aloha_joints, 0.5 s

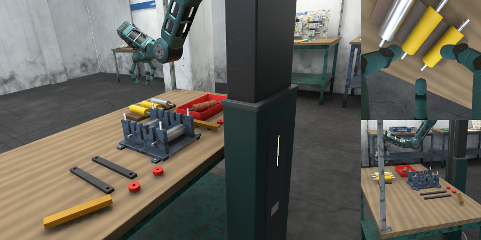R joints -1 27 88 -41 -104 -111, 528 -64 162, 0 0 -100, -14 99 0, 61, tips 0 -39 153, 34 19 152, -33 19 152. Torso joints 823. Base. Camera -475 644 411, 69 -63 -36, -69 -71 -9
[-0.017, 0.464, 1.529, -0.719, -1.812, -1.940, 0.41, 0.000, -0.039, 0.153, 0.034, 0.019, 0.152, -0.033, 0.019, 0.152, 0.823, 0.000, 0.000, 0.000]

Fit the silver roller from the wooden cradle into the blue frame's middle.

[-0.021, 0.462, 1.533, -0.719, -1.811, -1.944, 0.41, 0.000, -0.039, 0.153, 0.034, 0.020, 0.152, -0.033, 0.019, 0.152, 0.823, 0.009, 0.000, -0.100]
